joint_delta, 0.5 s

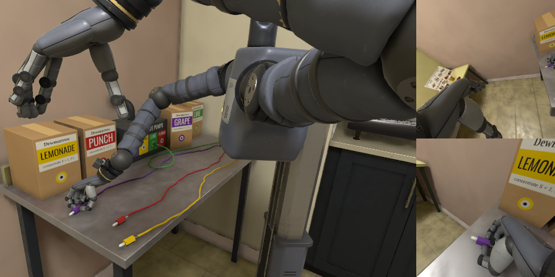R joints 69 30 -116 88 9 -42 139, 580 -82 0, 14 45 -88, 95 -30 0, 6, tips 18 31 106, 18 61 107, 6 43 72, -10 40 64, -21 39 58. L joints 9 102 25 134 95 -80 49, 385 315 441, 0 0 -100, -100 0 0, 96, tips 15 12 123, 21 -106 124, 4 -106 125, -13 -107 122, -28 -104 102. Torso joints 869. Base. Camera 237 682 523, -10 -95 -30, -99 8 8

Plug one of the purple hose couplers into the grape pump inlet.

R526504489528519479506494t501511495i503489495m500500494r500500494l500500495 L501501501499502499499500t500500500 T499 B500500500
